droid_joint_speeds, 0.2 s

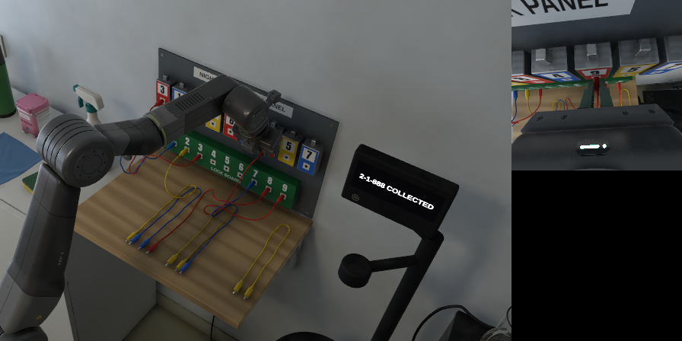R joints 37 34 50 8 64 -15, 580 -443 1074, 50 -22 -84, -40 -92 0, 10. Torso joints 321. Base. Camera -433 -445 1858, 76 1 -65, 11 -99 12

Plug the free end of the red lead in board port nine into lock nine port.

[0.00, 0.00, 0.00, 0.00, 0.00, 0.00, 0.81, 0.000, 0.000, 0.000, 0.00]
